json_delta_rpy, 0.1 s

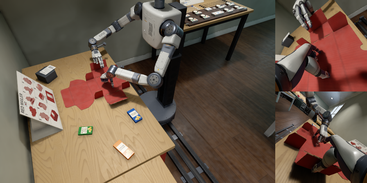R 495 -165 79, 4 47 -88, 8 88 47, 96, tips 15 -14 122, 24 102 126, 6 106 125, -10 40 66, -22 39 60. L 503 9 16, 1 -1 -100, -28 96 -1, 58, tips 16 5 124, 15 -94 125, 6 -44 73, -10 -40 66, -21 -39 59. Base. Camera 803 1123 1041, -32 -63 -71, -88 47 -1

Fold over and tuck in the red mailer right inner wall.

{"right": {"position": {"x": 0.2, "y": 8.1, "z": 9.1}}, "left": {"grip": 0.44, "index": {"index_x": -0.4, "index_y": -1.7, "index_z": -0.2}}}
